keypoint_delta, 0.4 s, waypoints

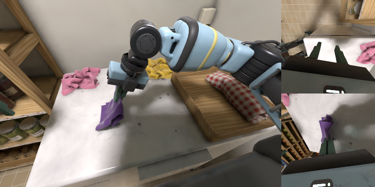R -76 300 250, -41 90 -11, 88 43 22, 3. L -356 259 139, 0 100 0, 0 0 100, 45. Base. Camera 391, 0 74 67, 100 0 0

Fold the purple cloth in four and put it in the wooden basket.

R530515507493496500485494498 L500500500 B500500500
